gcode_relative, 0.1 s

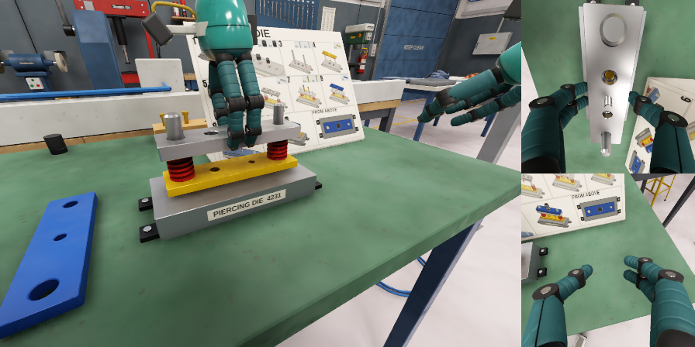R 571 -247 973, 67 27 -69, 37 -93 -1, 44, tips 0 -31 146, 12 30 147, -12 30 147. L 494 77 962, 1 -3 -100, 84 54 0, 53, tips 0 36 145, 12 -35 147, -12 -35 147. Base. Head 5 28. Camera 198 9 1050, 88 8 -47, 9 -100 0

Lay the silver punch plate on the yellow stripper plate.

T1 G91 G1 X0.0 Y0.0 Z0.0 A0.0 B0.0 C0.0 S44.4
T2 G91 G1 X-0.6 Y0.4 Z5.1 A0.0 B0.0 C0.0 S58.6
T2 M100 (thumb) 0.0 1.6 0.0
T2 M100 (index) 0.0 -1.7 0.0
T2 M100 (middle) 0.0 -1.7 0.0
